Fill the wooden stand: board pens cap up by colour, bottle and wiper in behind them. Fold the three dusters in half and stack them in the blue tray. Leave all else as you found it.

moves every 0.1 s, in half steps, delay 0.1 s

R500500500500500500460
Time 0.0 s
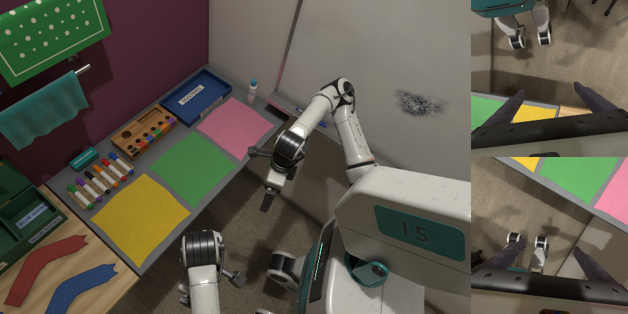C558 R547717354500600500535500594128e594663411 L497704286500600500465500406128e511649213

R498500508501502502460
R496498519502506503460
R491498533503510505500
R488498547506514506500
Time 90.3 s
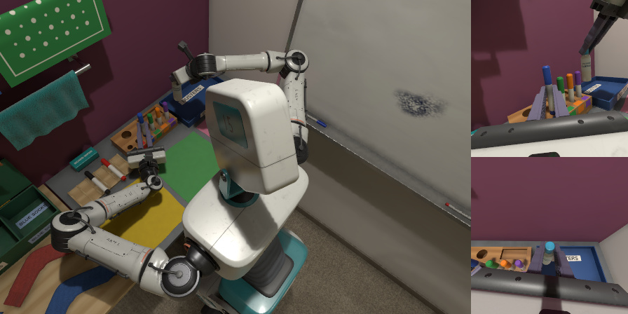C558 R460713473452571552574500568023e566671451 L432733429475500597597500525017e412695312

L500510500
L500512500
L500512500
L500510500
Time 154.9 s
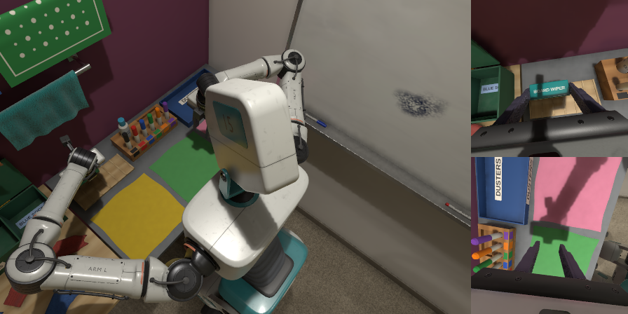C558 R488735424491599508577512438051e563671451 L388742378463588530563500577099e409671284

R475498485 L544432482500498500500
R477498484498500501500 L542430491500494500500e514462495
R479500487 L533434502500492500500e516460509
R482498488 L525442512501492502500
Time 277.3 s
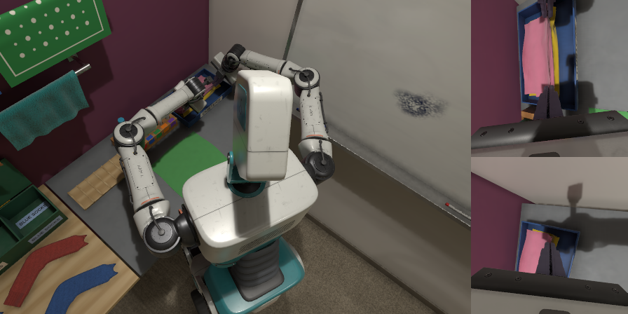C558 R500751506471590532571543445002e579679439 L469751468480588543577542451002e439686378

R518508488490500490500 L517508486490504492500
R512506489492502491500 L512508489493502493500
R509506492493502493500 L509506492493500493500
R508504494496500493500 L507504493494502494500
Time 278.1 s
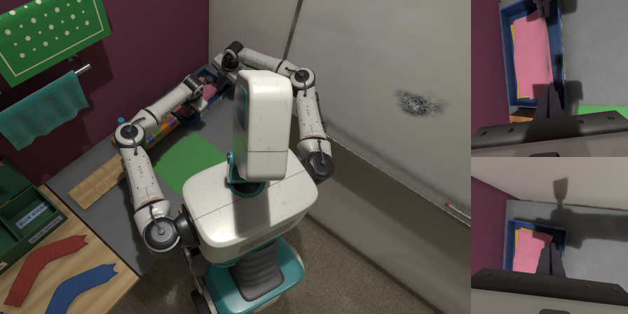C558 R505753502481596522575529440002e575679439 L474754464490594534578529445002e439688379

hold
R502494499 L500492500
R502488499 L502484499497502499500
R503478498 L503474498
R503470498501498497500 L503468498
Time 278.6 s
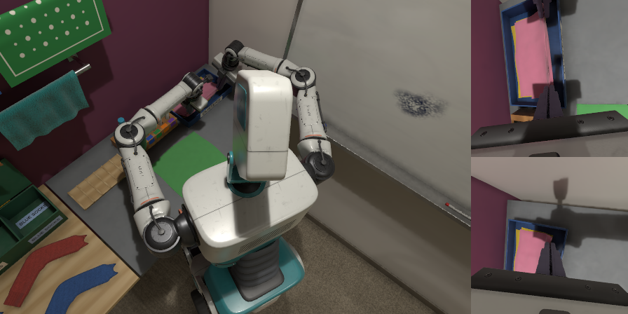C558 R505752501481596522575529440002e575678439 L474751464490594533578528444002e440687379

R505460497 L505460497499500498500
R507454496499500496500 L507454496
R508452494 L508452494498502497500
R508452494498500497500 L509454492496502498500
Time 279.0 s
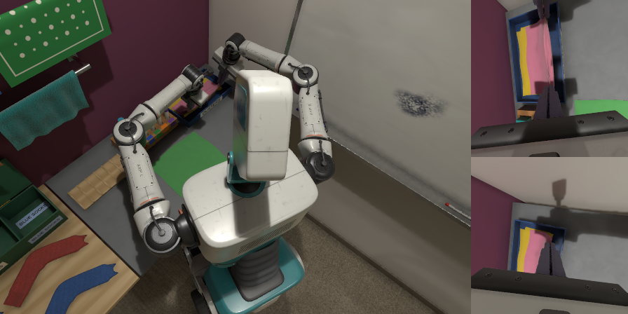C558 R506742500483596522576527441002e576674438 L476742463491594532578527443002e440683379

R513454491497500495500 L510454490496500498500
R514456488 L517454489496500498500
R515456487498500497500 L517456486496500498500
R517456486497502495500 L517458486496500498500
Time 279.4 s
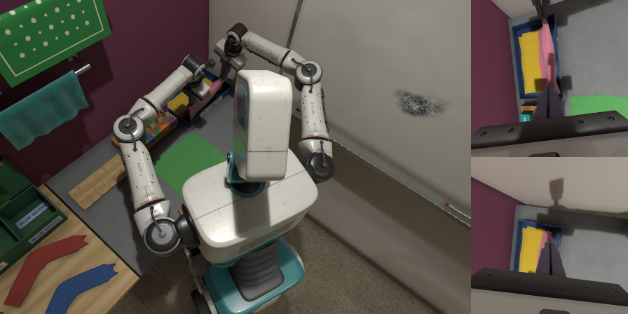C558 R509732498485597521576525440002e577670437 L479732461494595530578523442002e441678378

R520460484497502495500 L519462485495502496500
R524466482495500496500 L522466483495502496500
R529476478494500494500e516478492 L529476478493502497500
R531486474494500494500 L531484474492502496500
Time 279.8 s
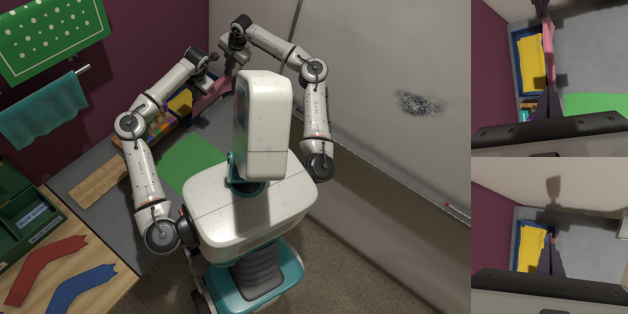C558 R514724494488598518577521439002e579665435 L483724457496596527578519441002e443673378

R531496474494500494500 L531494474494500494500
R529506478494500494500 L528506477495500496500
R520516487495500496500 L519518485496502498500
R510524493 L510524493496502498500
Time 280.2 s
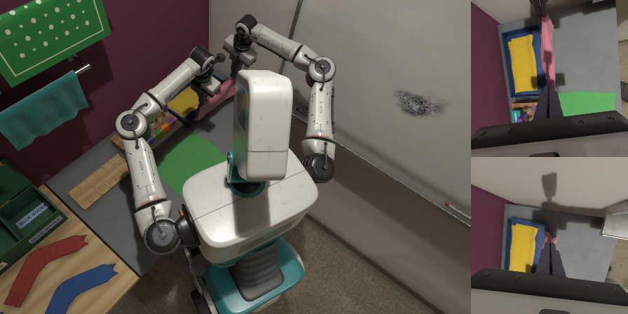C558 R520724489492599514577515439002e584663434 L489724452499597523578515440002e445672378

R503528498 L502526499
R500524500 L500526500
R498518501 L497520499
R498514501 L497512499
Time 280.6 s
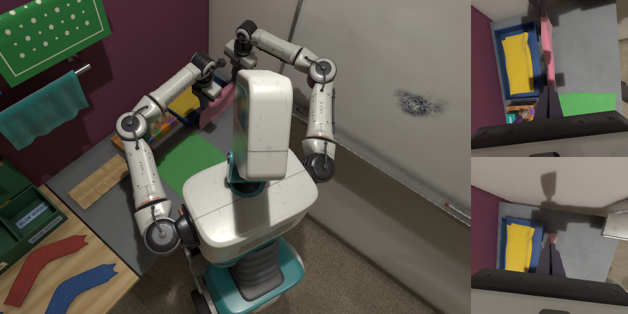C558 R521729489492599513577514438002e586665435 L490729451500598521578513439002e444675379

R500508500 L500506500
hold
hold
hold
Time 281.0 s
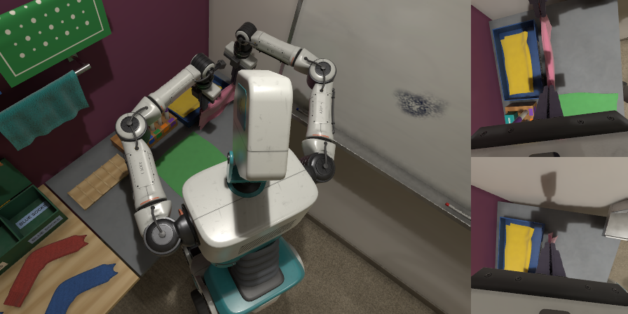C558 R521731489492599513577514438002e586666435 L490730451500598521578513439002e444676379

hold
hold
hold
hold
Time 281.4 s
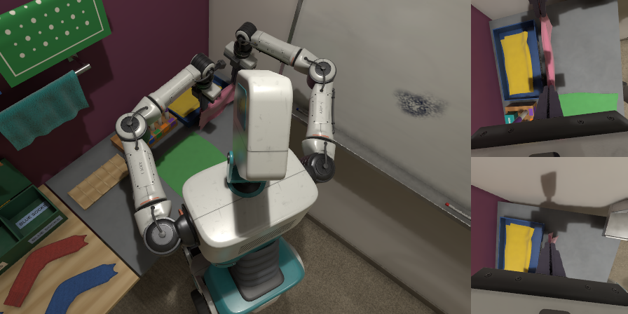C558 R521730489492599513577514438002e586666435 L490730451500598521578513439002e444676379

hold
hold
hold
hold
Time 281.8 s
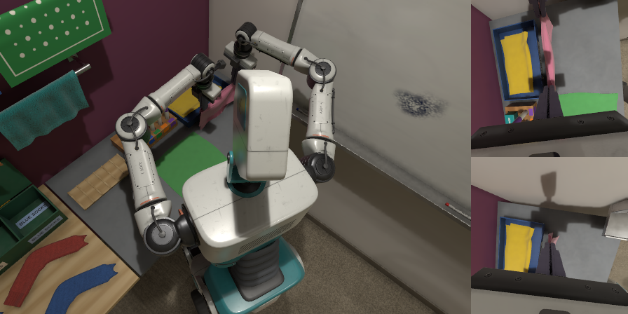C558 R521730489492599513577514438002e586666435 L490730451500598521578513439002e444676379

hold
hold
R495502503500502500500 L495502503501500502500
R490504510501502502500 L488506508504500502500
R485508513504500502500 L482510512505498504500
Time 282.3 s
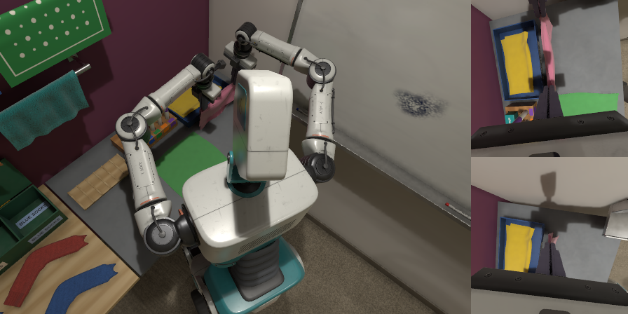C558 R520731489492599513577514438002e586666435 L490730452499598522578514439002e444676379

R480510516505500504500 L478510515506498506500
R474512522506500506500 L473512521508498504500
R469514526507500507500 L469514526509498506500
R467516527508498509500 L466516525509498506500
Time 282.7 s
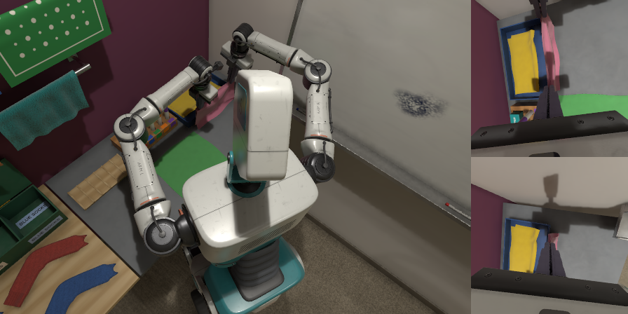C558 R516733493489598516577519438002e582667436 L485733455496596527578519441002e442677378

R467516527508498509500 L468516524509498506500
R469516526508500509500 L468518524508498509500
R469520526510500508500 L469518526508498509500
R471522525510500510500 L471520525508498509500
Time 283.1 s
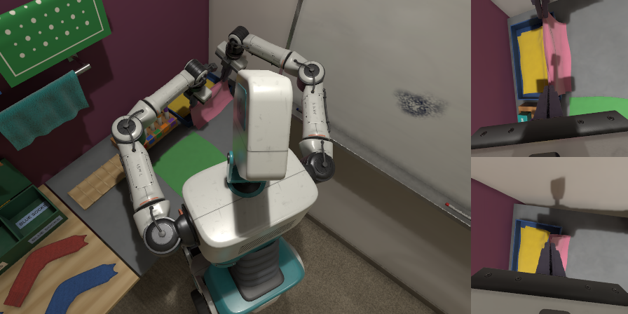C558 R509736498484596521576526440002e579671437 L479736460492594532578526443002e440679378

R471522525510500510500 L468522524508496509500
R471522525510498510500 L468524524510496510500
R471524525510498510500 L470522523508498512500
R471522525508500512500 L471522522507498510500
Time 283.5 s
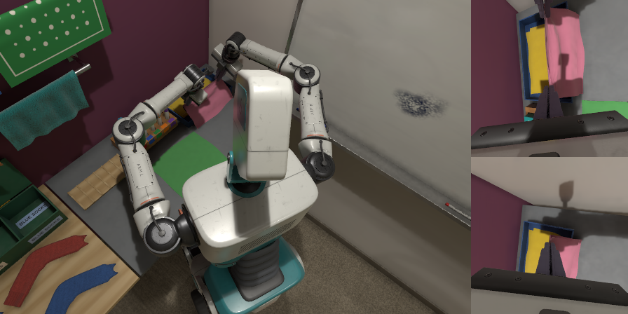C558 R502741504476593528574536443002e577675438 L471741467483591539577536448002e440681378

R471522525507500510500 L472522523507498510500
R471522525508500509500 L471524525507498510500
R471524525510500510500 L470522523507498510500
R471524525508498512500 L470522523507496510500
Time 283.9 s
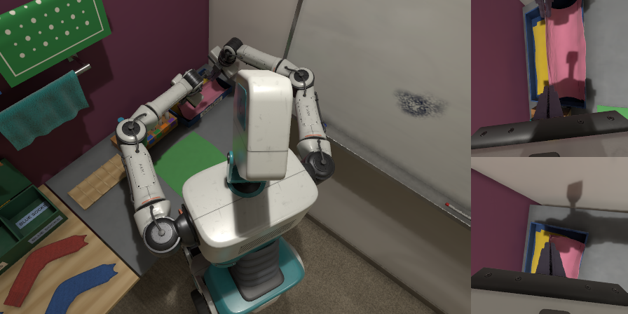C558 R495747509469589533571545445002e573680439 L465747472476587543575545451002e441684379

R471522525505498511500 L470522523507496510500
R474520522504500509500 L471520522505498511500
R477518520506500508500 L476516518504500509500
R482514517504500507500 L481514515503500508500
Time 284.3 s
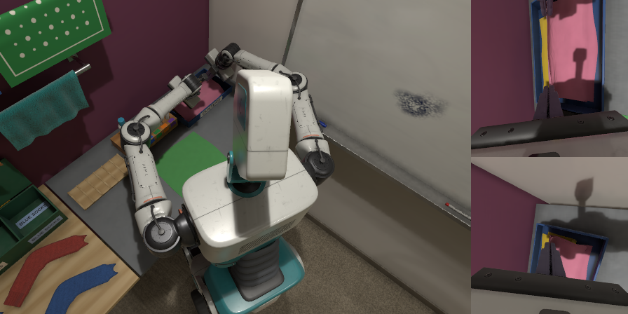C558 R489752514462585536568552448002e569685439 L458751477469583546572552454002e443687380

R486512515503500505500 L485512513503498505500
R488508511503500505500 L488508508502498503500
R492506506 L492506506
L495504503499500503500
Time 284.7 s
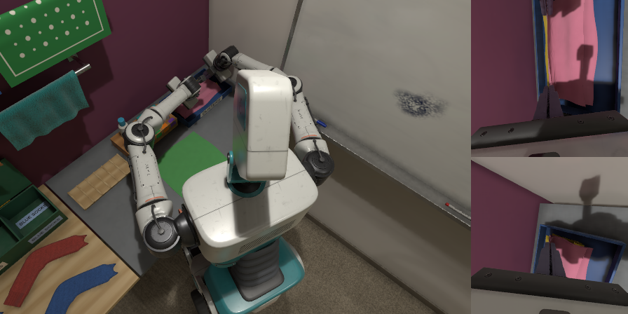C558 R485754517458582538565556450002e566689439 L455754480465581547570556456002e445689381

R499500503
hold
R500500500
R500500500500500500514 L500500500500500500514
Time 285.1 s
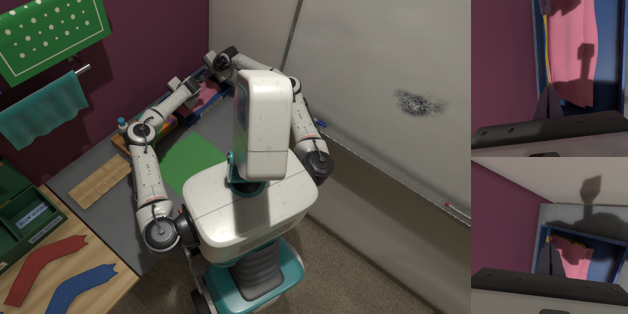C558 R485755518458582538565557450002e566690439 L454754480464581547570557456002e446689381

hold
hold
hold
hold
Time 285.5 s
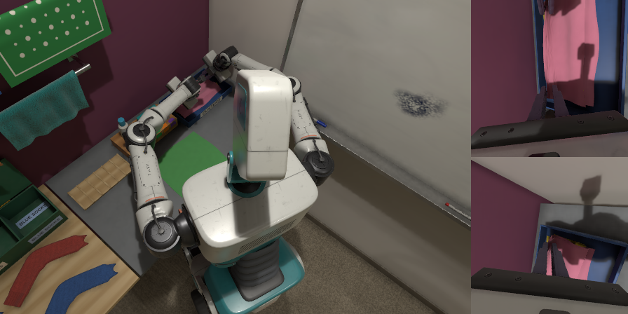C558 R485755518458582538565557450017e566690439 L454754480464581547570557456016e446689381

L500500500
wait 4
R497498502501502502500 L497500502501498502500
R492498506502502503500 L493500507
R488498508503500505500 L490498510504500502500
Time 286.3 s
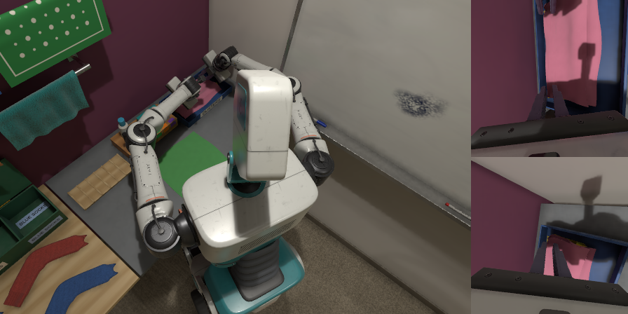C558 R485754518458582539564557449016e566690439 L454754481464580547570557456016e446689381

R486496512503500505500 L488494511505500504500
R488488511503500505500 L487486509503498505500
R490480507502498503500 L491480508502498503500
R498474504 L498474504
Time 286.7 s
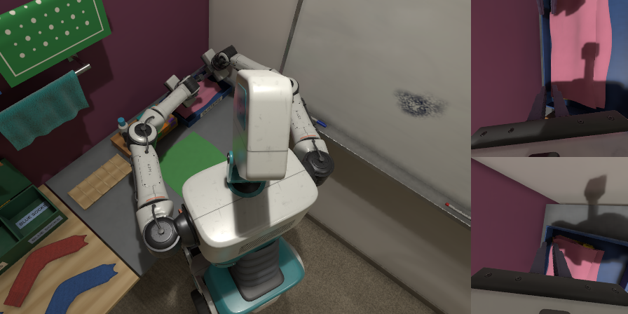C558 R482753520454579541562561451016e564691438 L451752483461578549568560459016e447689382

R502472499 L503472498
R510476493498500497500 L510476490498502497500
R517482486497500495500 L517482486497502495500
R519486482496502493500 L518484483496500493500
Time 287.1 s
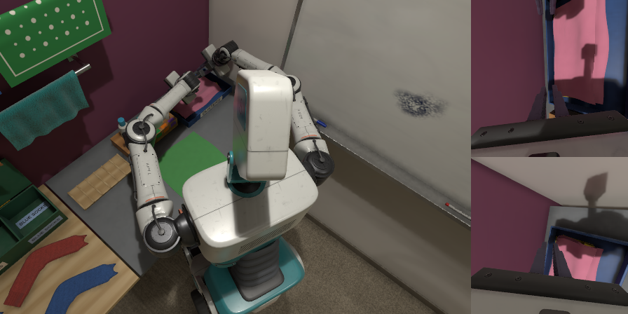C558 R483747520455580540563560451016e565688438 L452747482462579549569559458016e446686381

R522486483496502493500e517472500 L522486483496502493500
R524486482496500493500 L522486483496502493500
R524484482496500493500 L524486482496500493500
R524486482494500492500 L524486482496502493500
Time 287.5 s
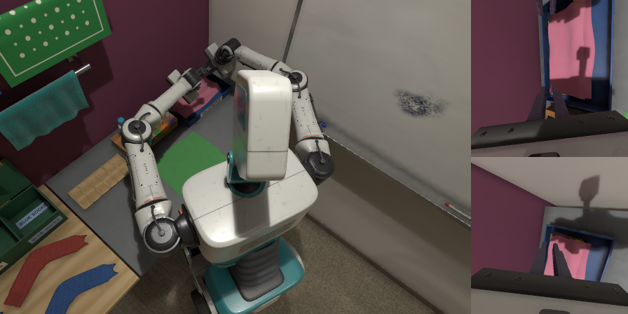C558 R488744516459583538565555449016e569682439 L457744478467582547571554455016e444684380

R522488483494500492500 L521486481496502493500
R520488484496500493500 L519488485496500493500
R519490485497500495500 L518490488496500493500
R514490488497500495500 L517492489497502495500
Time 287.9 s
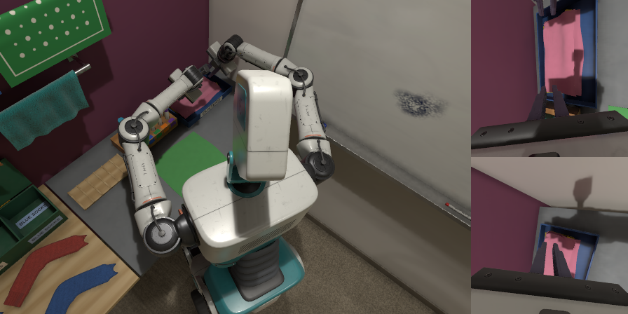C558 R493741512464586535568550447016e573679438 L462741474471585544573549453016e443681380

R510492490 L510492490498502497500
R507494493498500497500 L509494492
R507496496 L507496496499500498500
R502498496
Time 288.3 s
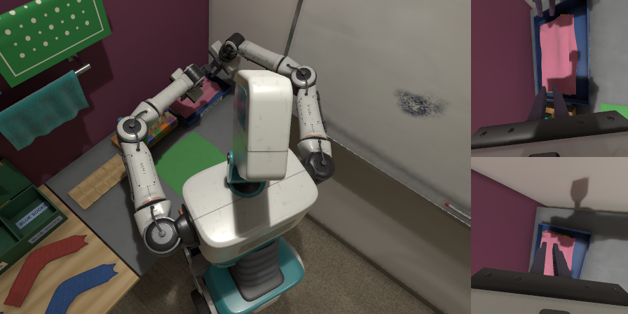C558 R495739510466588534570547446016e575677438 L464739472474586543574547452016e442680379

hold
hold
hold
R508500494496500498520 L508500490496502498520
R517500486494500494500 L514500478494502494500
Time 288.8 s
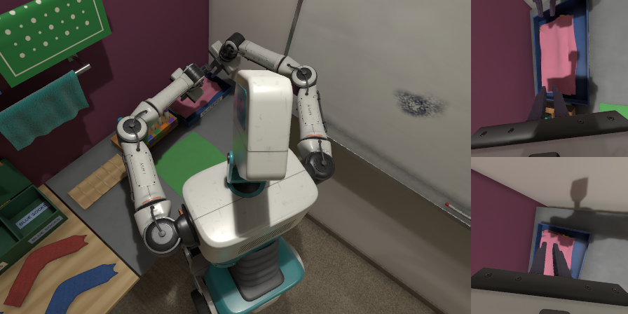C558 R495739510466588534570547446016e575676438 L464739472474586543574547452016e442680379

R526500475493500493500 L523500470493502493500
R534500465490500490500 L531502464489504491500
R543500456488500486500 L543500456487504487500
R547500449486500483500 L550500449484502484500
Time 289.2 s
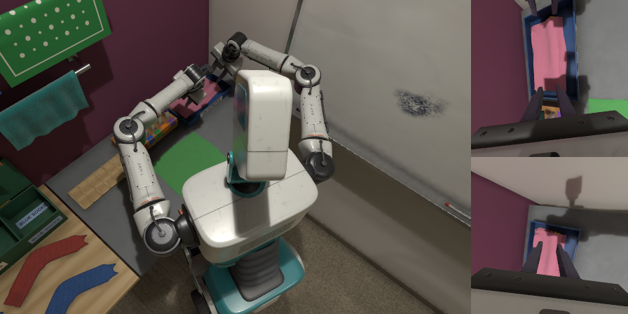C558 R501739504471591529572540443036e578674438 L469739466480590538575539447036e440679378

R552502445483502482500 L550500445483502485500
R548502443483502482500 L548502443483504485500
R537504441485500486500 L537504441485504486500
R522504437488500489500e513480494 L522506439487502487500
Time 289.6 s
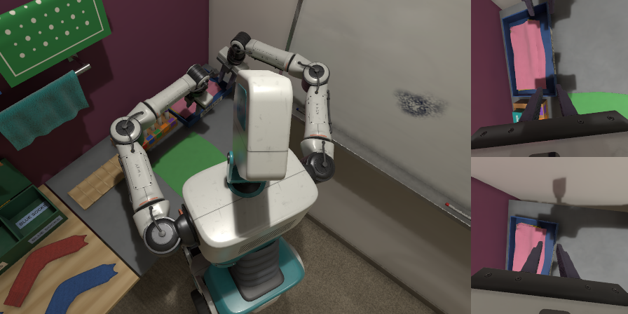C558 R511739492484597518576524439036e584671437 L480739454491596528578524442036e439679377

R507508432489500491500e506482494 L504506435489502491500
R491508429491502494500 L491508429492504496500
R485510428492502496500 L483510429493502497500
R482510427492502496500 L481512429491502497500
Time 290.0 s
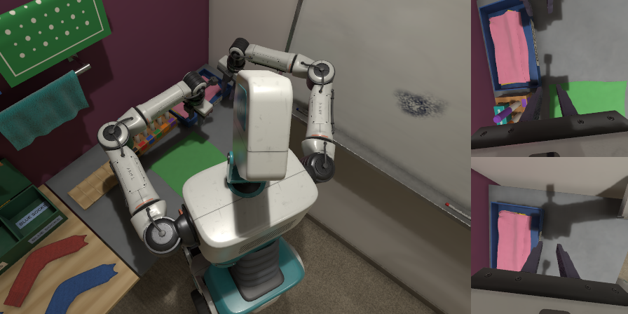C558 R513741478490599511576515437036e586668435 L482741439498598521577515438036e430681373

R481510426492500498500 L481512429491502497500e456500467
R481510426492500498500 L481512429492502498500
R481510426493502497500 L481510429492502498500
R481512426493502497500 L479512430492502496500
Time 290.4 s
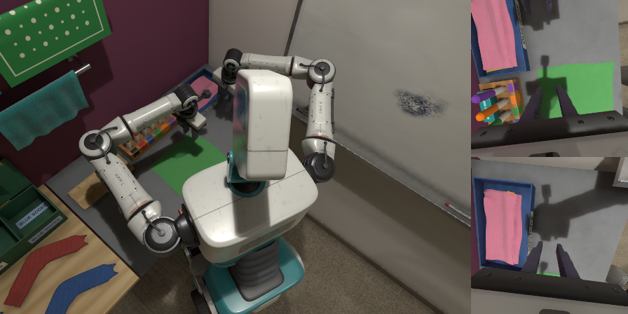C558 R509743461492600506576510436036e586666435 L478743423500599515577510437036e420681365

R482510427492500498500 L478512428492502496500
R482510427491500497500 L480510427492502498500
R482512427492502496500 L481510429492502498500
R482512427493502497500 L482512430492502498500
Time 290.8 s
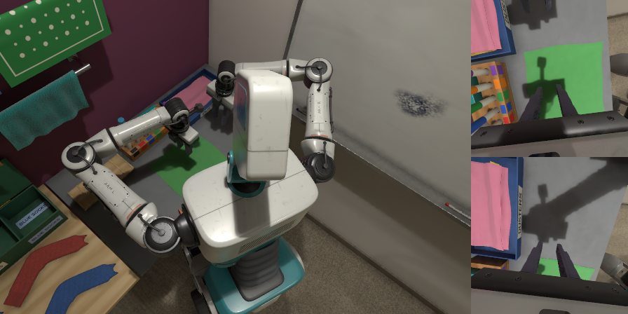C558 R505746445495600501576505435036e582665435 L473746407503599511576505435036e411683356

R482514427494500499500e478490496 L482516430493502497500
R486520432494500499500 L484520434493502497500
R487526441 L487526441
R489530452497500499500 L490530453
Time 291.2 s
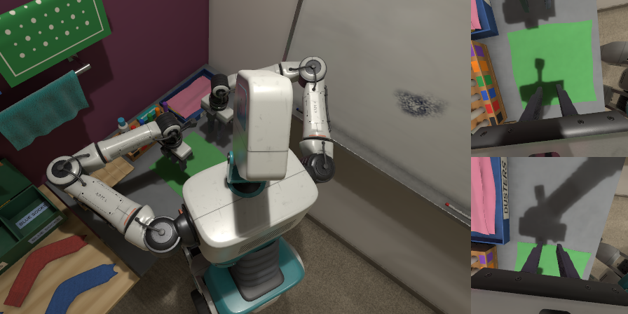C558 R502749429496600497575501434036e577663434 L469749392505600506575500434036e404686346

R494528463 L493530464
R494526470 L494526470
R497520478 L494518477
R497514485 L496512483
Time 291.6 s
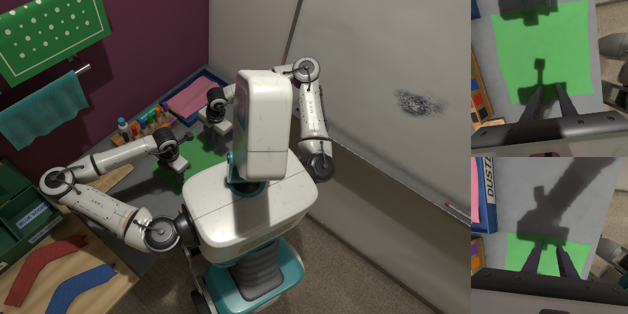C558 R500755420497600496575500434036e572665435 L467755383505600505575500434036e400689340

R499506491 L499508491
hold
hold
hold
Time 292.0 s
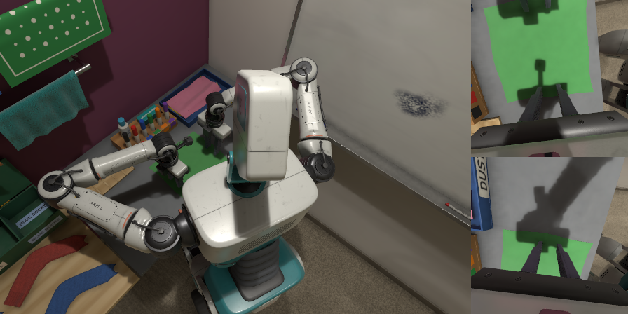C558 R499757418497600496575500434036e571666435 L467757381505600505575500434036e399690338

R498506501 L500504500
R500518500 L500514500
R500526500 L500522500
R499524498 L501516502
R500512500 L500508500
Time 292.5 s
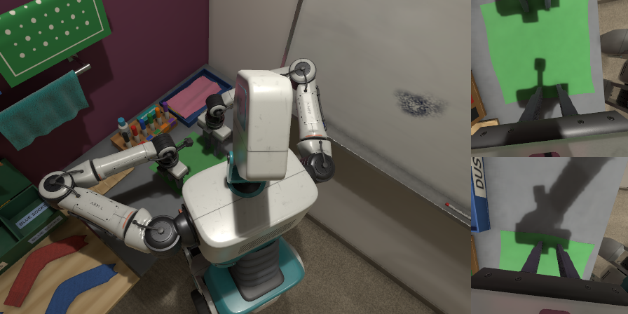C558 R499760418497600496575500434036e571667435 L467760381505600505575500434036e399692338

R500504500 L500506500
R500502500
R500504500 L501504502
hold
hold
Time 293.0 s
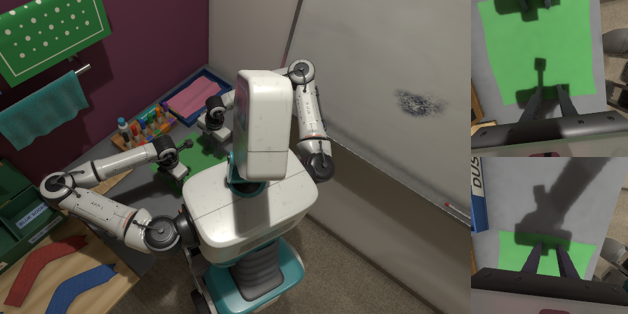C558 R499761418497600496575500434036e570668436 L467761381505600505575500434036e399692339

hold
hold
R500506500498500501493 L500504500500500500493
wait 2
R500504500500500500500
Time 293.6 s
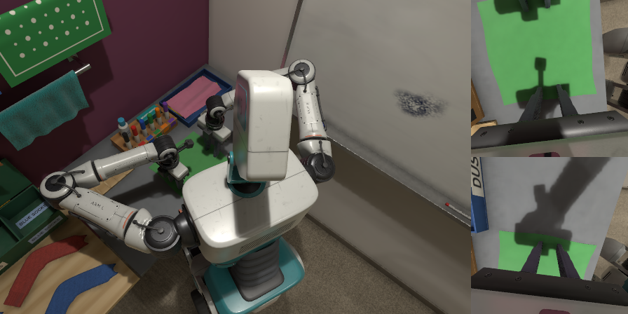C558 R499761418496600496575500434036e571668436 L467761381504600505575500434036e400692339

R500504500500500500493 L501506502
L500506500499500498493
R500506500500500500495
L500504500500500500495
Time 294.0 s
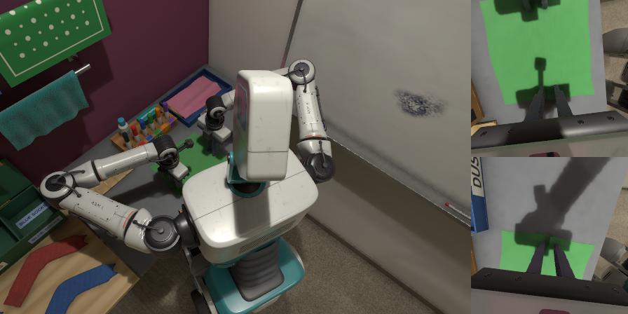C558 R499761418496600496575500434024e570668436 L467761381504600505575500434024e400692339

L500506500
hold
R501504502
hold
R500506500
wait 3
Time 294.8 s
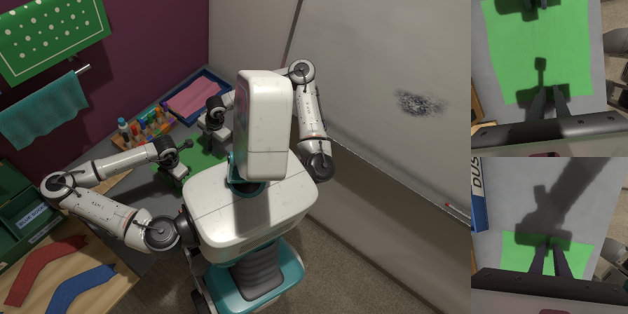C558 R499761418496600496575500434020e570668436 L467761381504600505575500434020e400692339

R500506500500500500493 L500506500499500498493
hold
R501504502
hold
R501506502500500500495 L502506499500500500495
